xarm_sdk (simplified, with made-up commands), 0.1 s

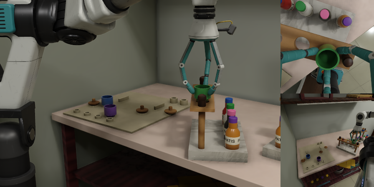R 167 -530 190, -1 0 -100, -96 28 1, 42, tips 0 -27 199, 24 14 199, -24 14 199. Base. Camera -902 -482 467, 96 12 -26, 12 -99 -3
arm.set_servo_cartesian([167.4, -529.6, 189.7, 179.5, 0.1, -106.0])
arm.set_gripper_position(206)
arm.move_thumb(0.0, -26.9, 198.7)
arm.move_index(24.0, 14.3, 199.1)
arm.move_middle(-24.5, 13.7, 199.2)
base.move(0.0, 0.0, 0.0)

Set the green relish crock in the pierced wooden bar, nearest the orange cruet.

arm.set_servo_cartesian([167.3, -529.3, 182.5, 179.6, 0.1, -106.0])
arm.set_gripper_position(134)
arm.move_thumb(0.0, -15.8, 195.9)
arm.move_index(8.9, 5.4, 194.4)
arm.move_middle(-9.2, 4.2, 194.2)
